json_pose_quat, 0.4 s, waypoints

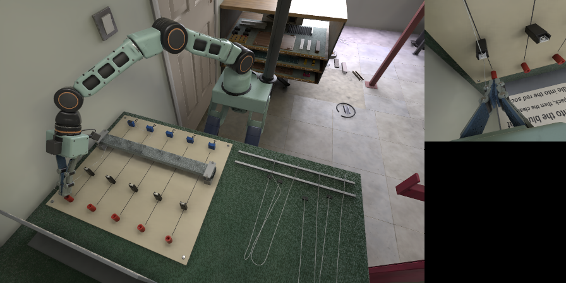R 769 -338 59, 64 0 -76, 0 100 0, 0. Base. Camera 873 201 644, -58 -23 -78, -35 94 -2
{"arm": {"position": [0.769, -0.338, 0.059], "rotation": [0.343, -0.002, 0.939, 0.001], "gripper": 0.000}, "base": [0.000, 0.000, 0.000]}

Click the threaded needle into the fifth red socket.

{"arm": {"position": [0.769, -0.338, 0.050], "rotation": [0.341, -0.002, 0.940, 0.001]}}
